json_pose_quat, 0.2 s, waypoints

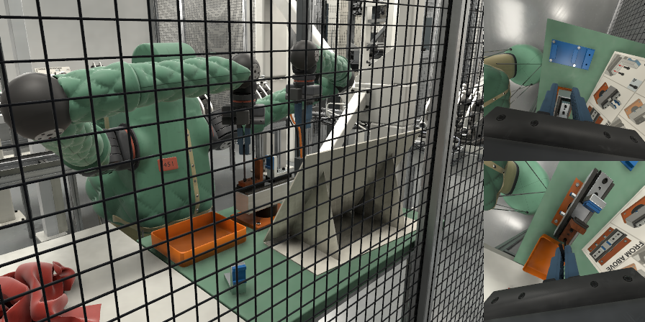R 483 5 1037, -1 0 -100, 70 71 -1, 4. L 457 275 1066, 0 0 -100, 100 -1 0, 25. Camera 1281 -689 1310, -73 63 -28, 66 75 -2
{"right": {"position": [0.483, 0.005, 1.037], "rotation": [0.003, -0.381, -0.925, 0.002], "gripper": 0.004}, "left": {"position": [0.457, 0.275, 1.066], "rotation": [0.002, -0.710, -0.704, -0.001], "gripper": 0.025}}

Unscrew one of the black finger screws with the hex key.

{"right": {"position": [0.485, 0.007, 1.036], "rotation": [-0.001, -0.604, -0.797, 0.000], "gripper": 0.000}}
